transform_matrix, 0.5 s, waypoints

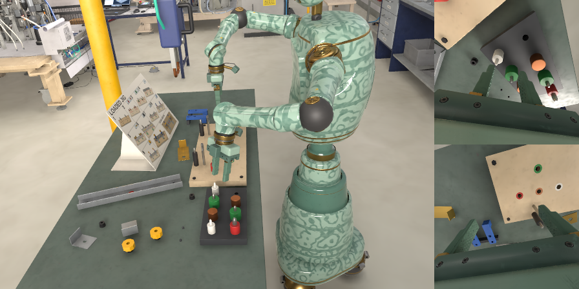R 445 -80 1030, 0 0 -100, 0 100 0, 110. L 416 435 973, 16 14 -98, -69 72 -1, 43. Base. Camera 306 1462 1693, 9 -86 -50, -99 -6 -8
right matrix: -1.000 0.000 -0.001 0.445 0.000 1.000 0.000 -0.080 0.001 0.000 -1.000 1.030; gripper: 0.110
left matrix: -0.704 -0.693 0.157 0.416 -0.680 0.721 0.136 0.435 -0.208 -0.011 -0.978 0.973; gripper: 0.043
base: 0.000 0.000 0.000

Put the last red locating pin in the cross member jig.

left matrix: -0.491 -0.863 0.116 0.373 -0.846 0.505 0.172 0.614 -0.207 -0.014 -0.978 0.964
